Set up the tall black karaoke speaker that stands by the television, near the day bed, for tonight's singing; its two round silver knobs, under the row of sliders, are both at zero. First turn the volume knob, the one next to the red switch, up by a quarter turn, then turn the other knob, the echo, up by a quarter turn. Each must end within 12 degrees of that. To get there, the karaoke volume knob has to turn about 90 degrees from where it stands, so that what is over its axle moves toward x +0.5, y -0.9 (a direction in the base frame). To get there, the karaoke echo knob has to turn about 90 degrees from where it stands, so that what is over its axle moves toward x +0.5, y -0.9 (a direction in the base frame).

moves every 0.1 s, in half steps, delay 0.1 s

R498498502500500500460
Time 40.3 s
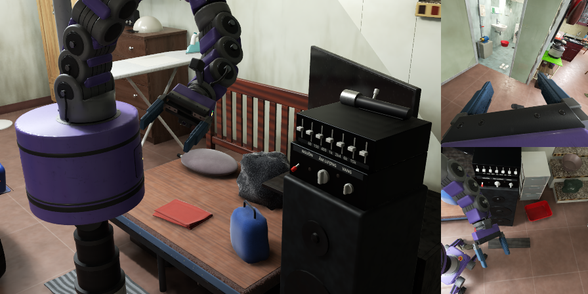C522 R467589481454531417413465535094e484524571

R506502506506498496460
R522508511518492491460
R543514521532484485460
R561520530543478479466
R573524536551474474500
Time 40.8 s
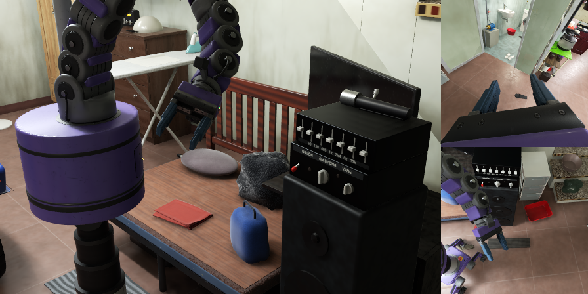C522 R474592484464548420408467522060e481518569

R577526540553472472500
R575524542549470470500
R573526544549470468500
R576528548549468464500
R576526550545468463500
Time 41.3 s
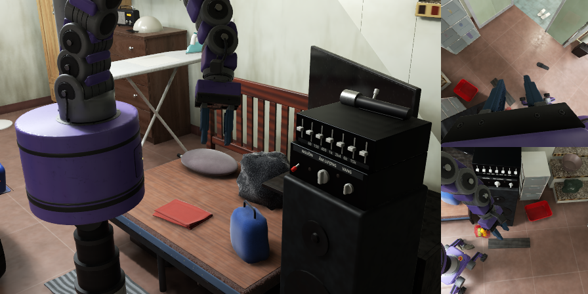C522 R495599495500585447401491486040e466501553

R574526552543466461500
R576526556541466457500
R574528558537468455500
R576528562532470451500
R578532566528470447500
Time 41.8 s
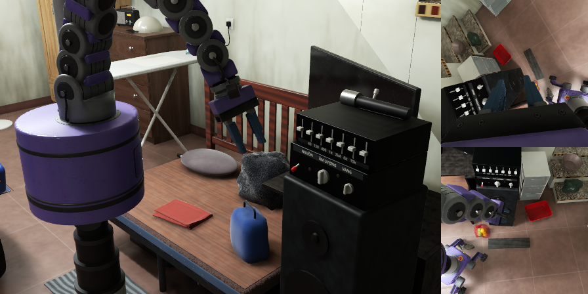C522 R516607509544589485415535462040e450506528

R578536568522472443500
R578538568514476440500e496626440
R578540566508480438500e515634454
R570546560502482442500e531640465
R560548556494482446500
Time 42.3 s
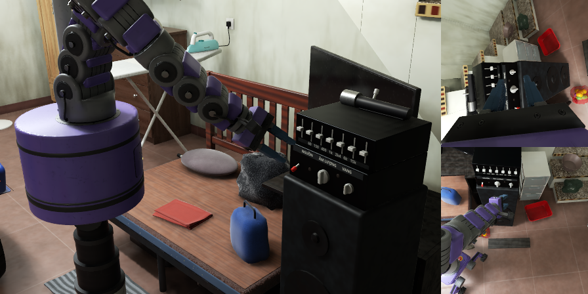C522 R538618526582556511454576453040e447535511

R556550552488482450500
R552552554480480451500
R548558555474480453500
R536562549466480453500e545636525
R525560545461478455500e533632533
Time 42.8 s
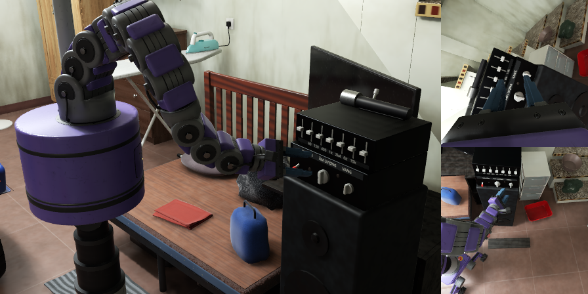C522 R554633539596520522499577436040e467565511

R511562544453476455500e543618541
R503558546451476460500
R497546542451476464500
R489544538451474468500
R485540532453474473500
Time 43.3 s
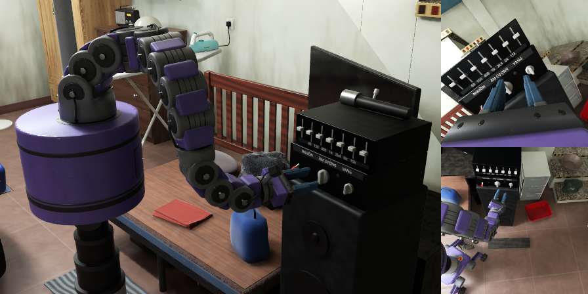C522 R556648550591498541538537415040e478592520

R483534531455476477500
R485524522465480481500
R491516516476486489500
R494508508486494494500
R496500504496498498500
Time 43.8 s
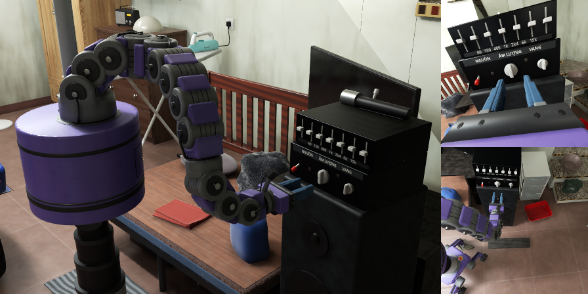C522 R554656555582500557557501418040e483601523

hold
hold
R496498502
hold
R496496504
R494494504
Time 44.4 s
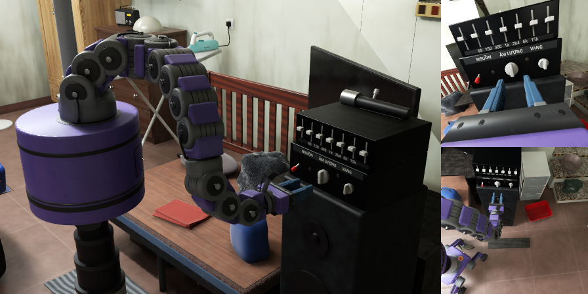C522 R553656555582500557557500418040e483601523

hold
hold
R521494521
R543492543
R552494550498498500500
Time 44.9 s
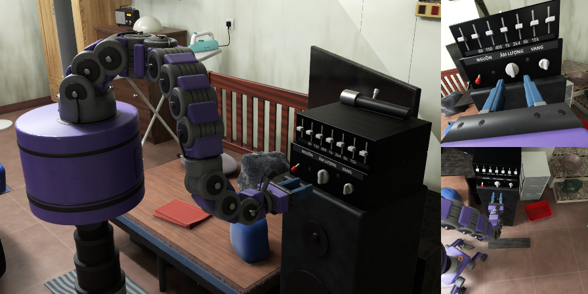C522 R555655557582500557557501418040e484601524

R545494541
R531496527
R519496519
R510496510
R502496504
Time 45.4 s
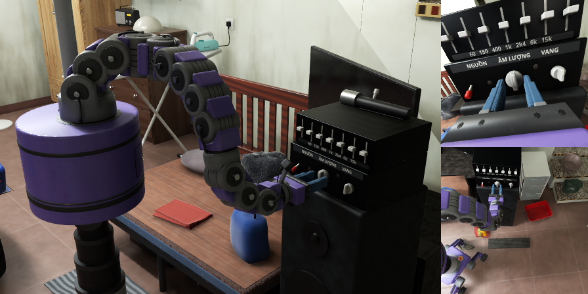C522 R566655567581500558558500419040e493601534

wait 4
R498496500
hold
hold
hold
R498496502500500498460
hold
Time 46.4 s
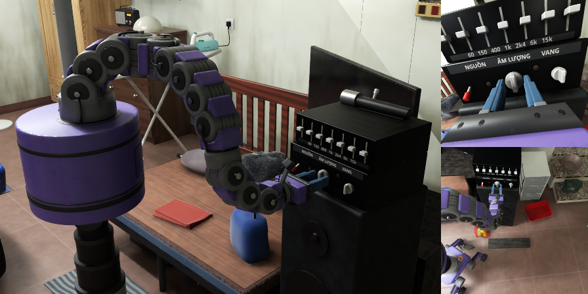C522 R566655567581500558558500419035e493601534

hold
hold
hold
hold
hold
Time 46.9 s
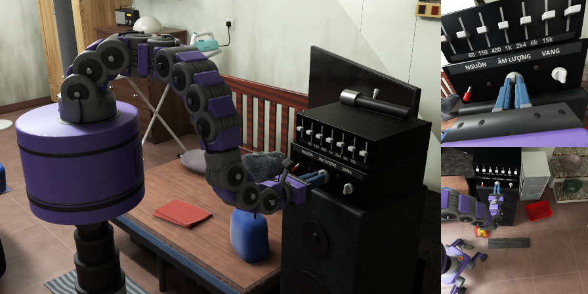C522 R566655567581500558558500419011e493601534

hold
R498498500506500506500
R498498500520500515500
R498498500539500529500
R498498500555500540500
R498498500568500550500
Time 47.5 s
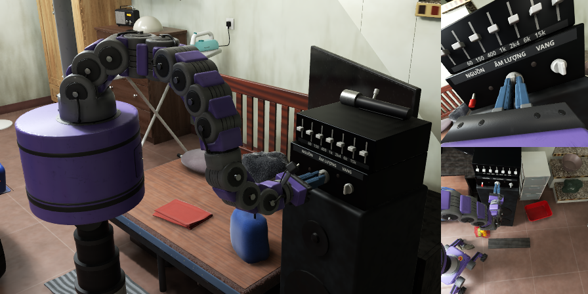C522 R566655567582500558556525421011e493601532

R498498500576500554500
R498498500578498556500
R498498500578498556500
R498496500572498554500
R498496500566498548500
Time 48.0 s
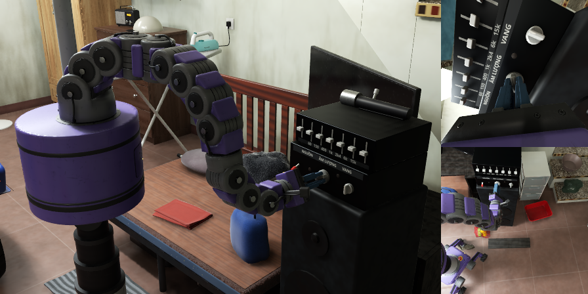C522 R566655567582500557522593469011e494600528

R498496502551498538500
R498496502539498529500
R498496502525498517500
R498496502510498508500
hold
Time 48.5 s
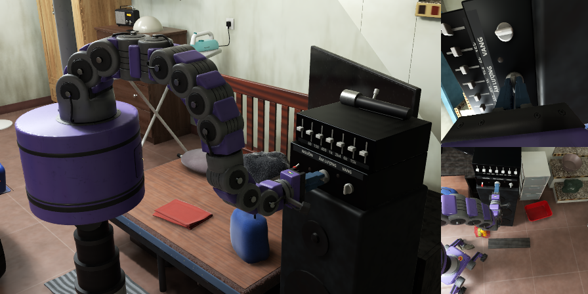C522 R566655567582500557501600500011e495600528

hold
R498496500500500500529
hold
hold
hold
hold
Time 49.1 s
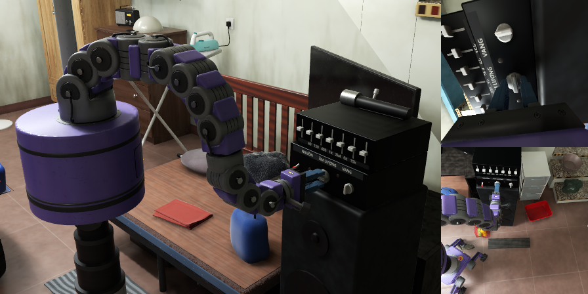C522 R566655566582500557500600500031e495600527

hold
R492496498
R484496489
R479496477492500494500
R479498469475498483500
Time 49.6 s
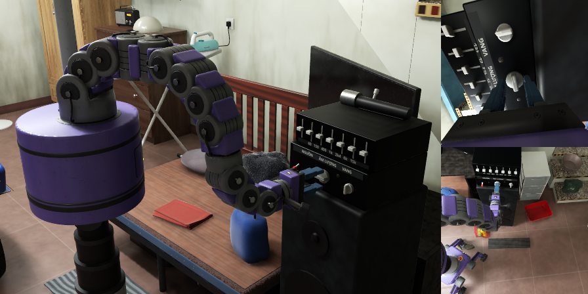C522 R565655565582500557500600500040e494600526

R487498462457498469500
R497496458439500456500
R507496454424500444500
R517496453416500439500
R527498459416500439500
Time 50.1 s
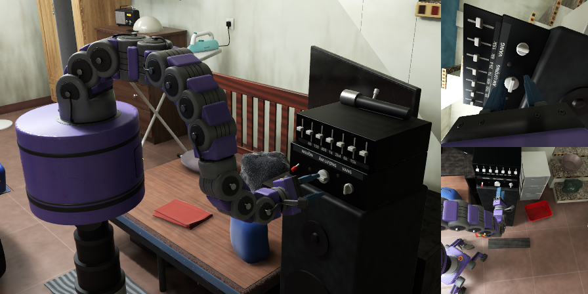C522 R564655553581500558536579450040e490602520

R535498467418500443500
R537498477426502448500
R542496487441502458500
R540498499459502469500
R536498507477502483500
